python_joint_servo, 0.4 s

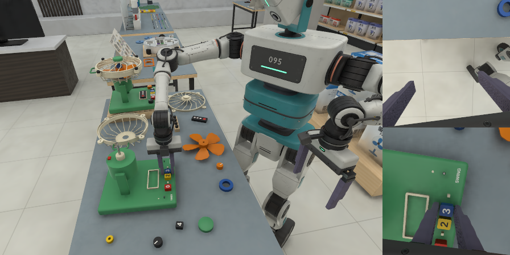R joints 86 32 -110 79 -90 68 -3, 524 -201 52, 0 0 -100, -77 63 0, 31. L joints 110 69 -109 128 95 -85 30, 350 285 208, 0 0 -100, -46 -89 0, 128. Torso joints 388. Base. Camera 916 352 756, -57 -58 -59, -70 71 -2
right.servo_j([1.493, 0.563, -1.916, 1.379, -1.564, 1.179, -0.059])
right.gripper.move(0.031)
left.servo_j([1.915, 1.213, -1.906, 2.235, 1.656, -1.492, 0.515])
left.gripper.move(0.128)
torso.move(0.388)
base.move(0.000, 0.000, 0.000)

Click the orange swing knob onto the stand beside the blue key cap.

right.servo_j([1.514, 0.567, -1.910, 1.389, -1.552, 1.205, -0.058])
right.gripper.move(0.040)
left.servo_j([1.914, 1.214, -1.906, 2.236, 1.655, -1.492, 0.515])
